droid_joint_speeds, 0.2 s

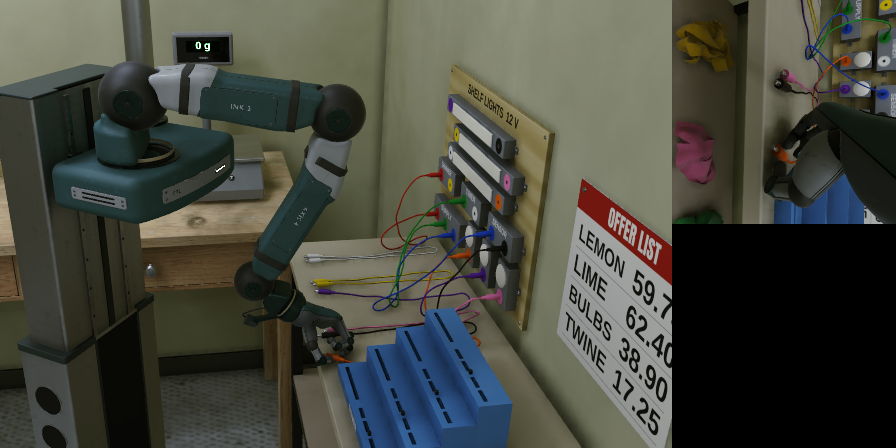R joints -28 88 122 -82 -53, 383 148 1, 58 -24 -78, 39 92 0, 11, tips 17 29 106, 18 65 108, 6 43 74. Torso joints 901. Base. Camera 879 -1002 854, -37 83 -41, 91 41 2

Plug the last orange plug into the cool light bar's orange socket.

[0.00, 0.00, 0.00, 0.00, 0.00, 0.90, 0.000, 0.013, 0.000, -0.001, -0.014, -0.003, 0.000, 0.000, 0.000, 0.000, 0.000, 0.000, 0.00]
